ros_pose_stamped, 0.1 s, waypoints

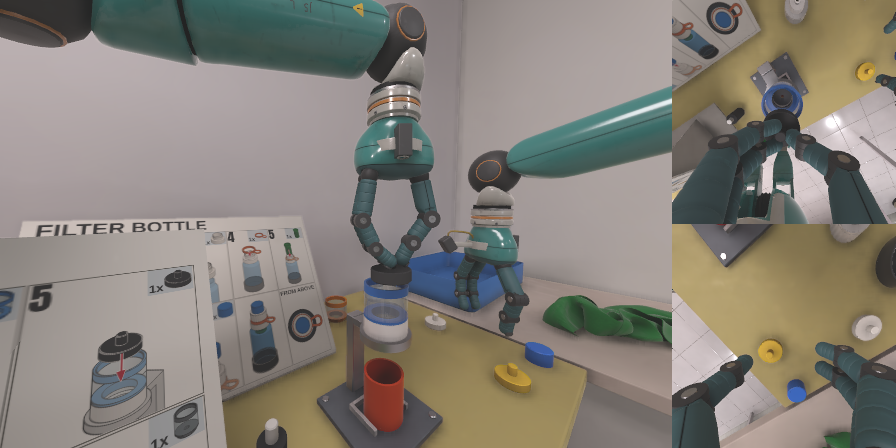R 533 -316 107, 0 1 -100, 100 -8 0, 68, tips 0 -43 145, 12 42 146, -12 42 146. L 445 -114 232, -3 -1 -100, -10 -99 1, 2, tips 0 10 146, 12 -11 147, -12 -8 147. Base. Camera 196 -12 282, 99 -13 -7, -13 -99 0
right_pose: {position: {x: 0.5329, y: -0.3164, z: 0.1068}, orientation: {x: -0.735, y: -0.678, z: -0.003, w: 0.002}}
right_gripper: {position: 0.0679}
right_thumb: {thumb_x: 0.0000, thumb_y: -0.0430, thumb_z: 0.1454}
right_index: {index_x: 0.0115, index_y: 0.0420, index_z: 0.1462}
right_middle: {middle_x: -0.0115, middle_y: 0.0420, middle_z: 0.1461}
left_pose: {position: {x: 0.4450, y: -0.1136, z: 0.2318}, orientation: {x: 0.999, y: -0.051, z: -0.017, w: 0.006}}
left_gripper: {position: 0.0021}
left_thumb: {thumb_x: 0.0000, thumb_y: 0.0096, thumb_z: 0.1459}
left_index: {index_x: 0.0115, index_y: -0.0107, index_z: 0.1467}
left_middle: {middle_x: -0.0115, middle_y: -0.0084, middle_z: 0.1469}
base: {forward: 0.0000, left: 0.0000, turn_left: 0.000}

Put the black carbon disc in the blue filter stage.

right_pose: {position: {x: 0.5328, y: -0.3161, z: 0.1077}, orientation: {x: -0.736, y: -0.676, z: -0.001, w: 0.003}}
right_gripper: {position: 0.0682}
right_thumb: {thumb_x: 0.0000, thumb_y: -0.0429, thumb_z: 0.1455}
right_index: {index_x: 0.0115, index_y: 0.0417, index_z: 0.1462}
right_middle: {middle_x: -0.0115, middle_y: 0.0421, middle_z: 0.1461}
left_pose: {position: {x: 0.4672, y: -0.1167, z: 0.2194}, orientation: {x: 0.999, y: -0.050, z: -0.017, w: 0.004}}
left_gripper: {position: 0.0000}
left_thumb: {thumb_x: 0.0000, thumb_y: 0.0050, thumb_z: 0.1439}
left_index: {index_x: 0.0115, index_y: -0.0060, index_z: 0.1449}
left_middle: {middle_x: -0.0115, middle_y: -0.0059, middle_z: 0.1460}
base: {forward: -0.0004, left: 0.0002, turn_left: 0.000}
